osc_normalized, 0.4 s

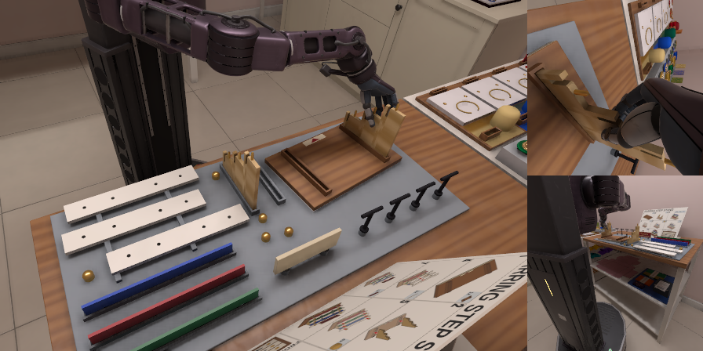R 608 134 900, 46 -35 -82, 38 91 -18, 9, tips 12 30 105, 16 46 102, 3 57 105, -10 47 102, -23 60 92. Base. Camera 779 -597 1399, -38 59 -72, 79 60 8

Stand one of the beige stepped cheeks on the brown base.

[0.009, -0.009, 0.340, 0.022, 0.033, 0.000, 0.32, -0.007, -0.114, 0.009, 0.003, 0.103, 0.028, 0.000, 0.029, 0.000, 0.000, 0.064, -0.003, -0.001, 0.030, 0.000, 0.000, 0.000, 0.000]
